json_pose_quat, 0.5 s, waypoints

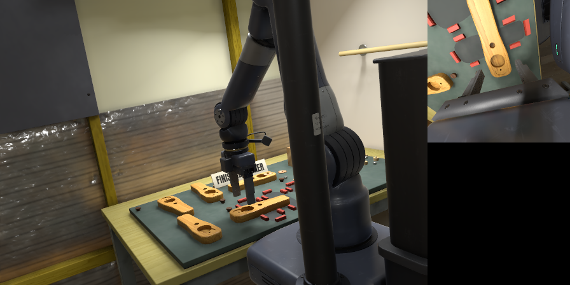R 337 51 78, -1 0 -100, -100 9 1, 72. Base. Camera -515 540 437, 88 -44 -20, -47 -87 -15
{"arm": {"position": [0.337, 0.051, 0.078], "rotation": [0.004, 0.676, -0.737, 0.000], "gripper": 0.072}, "base": [0.000, 0.000, 0.000]}

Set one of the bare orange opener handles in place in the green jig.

{"arm": {"position": [0.339, 0.050, 0.039], "rotation": [0.001, 0.677, -0.736, -0.003]}}
